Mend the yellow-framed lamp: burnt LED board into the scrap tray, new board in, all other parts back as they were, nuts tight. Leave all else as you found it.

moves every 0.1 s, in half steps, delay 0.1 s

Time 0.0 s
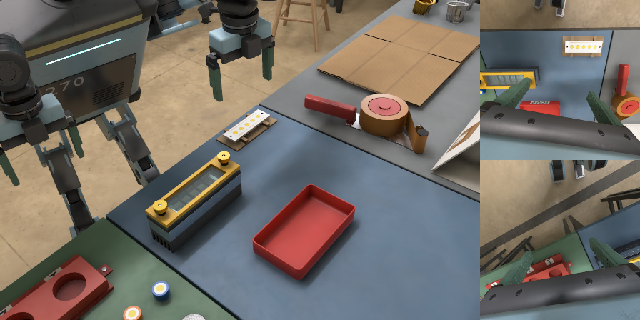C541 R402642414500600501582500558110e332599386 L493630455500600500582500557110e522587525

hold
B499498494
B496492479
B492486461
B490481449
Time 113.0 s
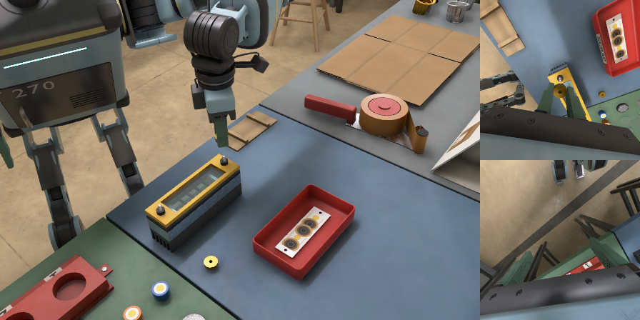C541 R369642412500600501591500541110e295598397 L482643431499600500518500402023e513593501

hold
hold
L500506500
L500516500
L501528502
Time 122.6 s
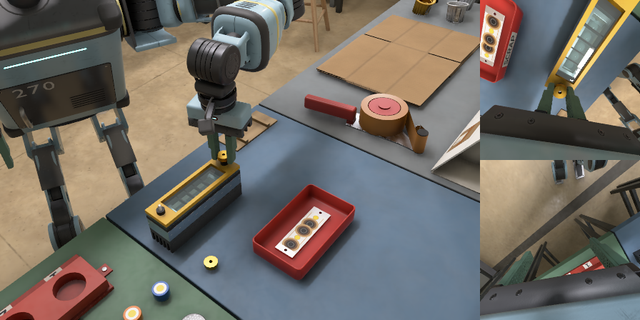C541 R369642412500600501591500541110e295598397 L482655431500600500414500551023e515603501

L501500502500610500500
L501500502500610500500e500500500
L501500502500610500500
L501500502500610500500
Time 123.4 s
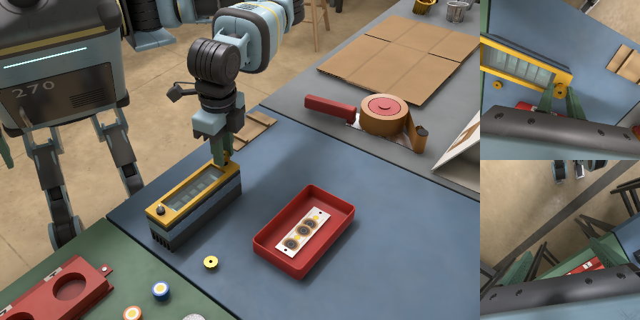C541 R369642412500600501591500541110e295598397 L482655431500600500560500580023e515605501

L500502500500608500500
L500502500500610500500e502504499
L500502500500604500500
L500502500500576500500
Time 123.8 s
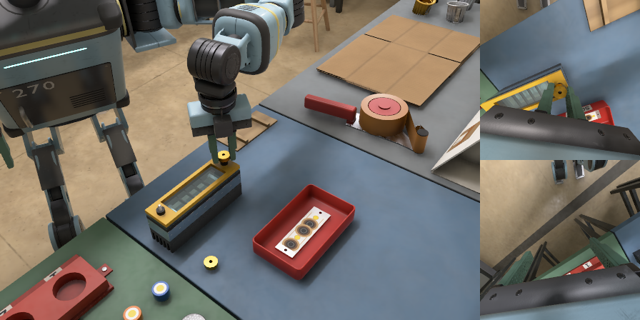C541 R369642412500600501591500541110e295598397 L482656431500600500600500510023e515606500

L500502500500538500511
L500502500500496500500
L500500500500458500500e501492502
L500498500500424500500
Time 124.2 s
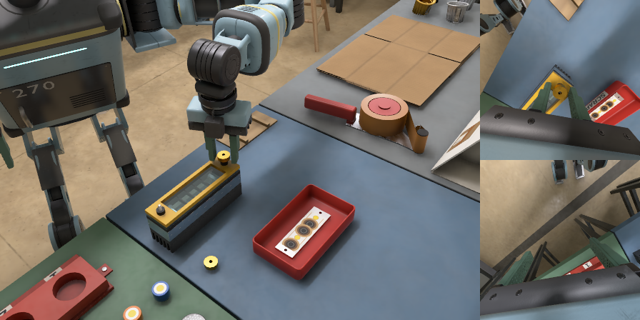C541 R369642412500600501591500541110e295598397 L482656431500600501598500478034e515607500

L500498500500400500500
Re500502500 L500500500500392500500e500494500
L500500500500390500500
L500498500500390500500
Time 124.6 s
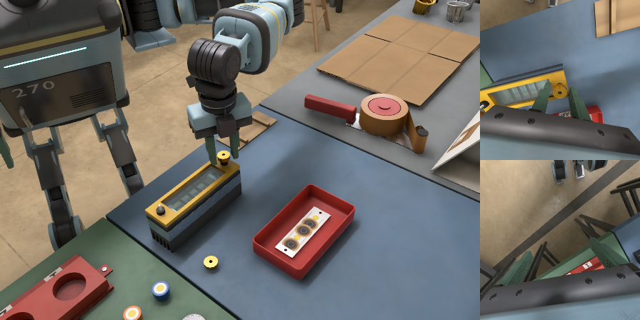C541 R369642412500600501591500541110e295598397 L482656431500600500593500536034e515605500

L500500500500392500500e499492503
L500502500500392500500
L500500500500390500500
L500498500500390500500e499492503
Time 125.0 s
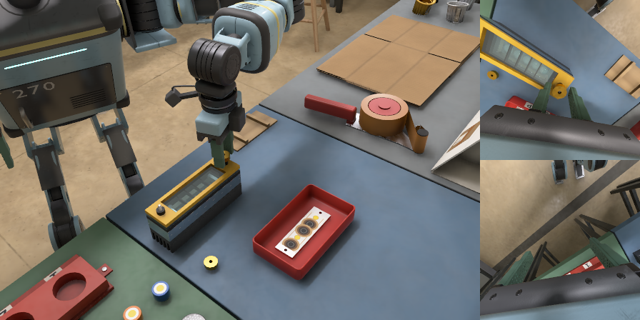C541 R369642412500600501591500541110e295598397 L482656431500600500527500596034e515604501

L500500500500390500500
L500500500500390500500
L500500500500390500500e498494497
L500500500500390500500
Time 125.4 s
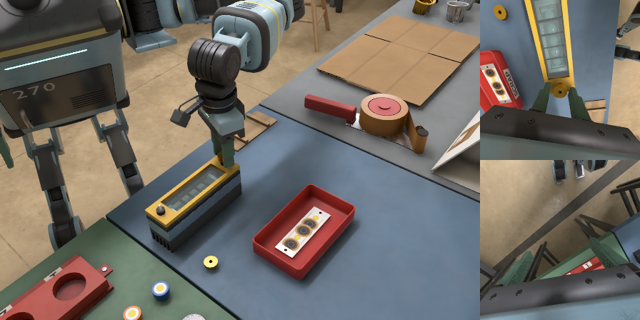C541 R369642412500600501591500541110e295598397 L482656431500600500455500589034e515603501

L499498498500392500500
L500500500500392500500e498488501
L500500500500390500500
L500500500500390500500
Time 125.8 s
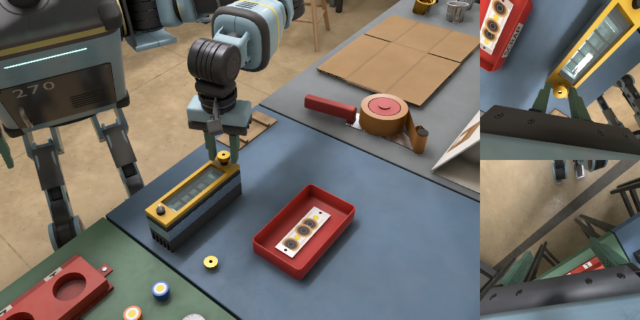C541 R369642412500600501591500541110e295598397 L482655431500600500401500516034e515601501

L500500500500390500500
L500498500500390500500e497488499
L500500500502392499500
L500500500502392499500
